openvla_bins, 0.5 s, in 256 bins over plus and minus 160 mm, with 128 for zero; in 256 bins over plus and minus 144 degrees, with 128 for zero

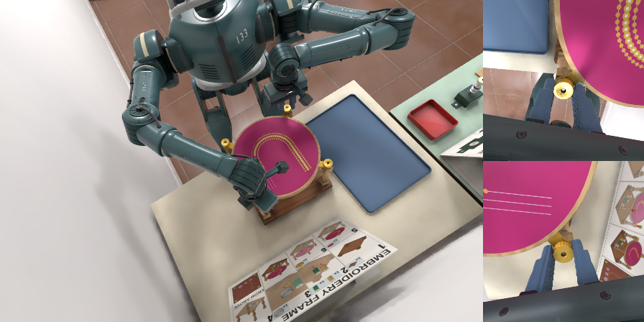R 51 112 805, 18 38 91, 72 58 -39, 24. L 138 -164 896, 18 37 91, -91 42 0, 24. Base. Camera 982, -18 -38 -91

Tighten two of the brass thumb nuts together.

127 128 128 128 128 128 87 128 128 128 128 128 128 86 128 128 128
